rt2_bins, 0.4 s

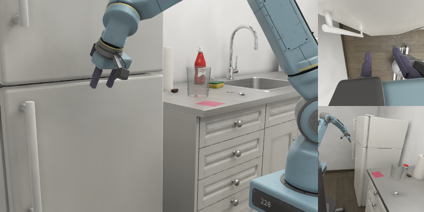R 487 -374 179, 20 -43 -88, -95 -29 -8, 46. Base. Camera 858 490 309, -54 -82 -20, -84 55 0

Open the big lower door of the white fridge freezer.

0 204 135 122 120 136 159 92 128 128 128
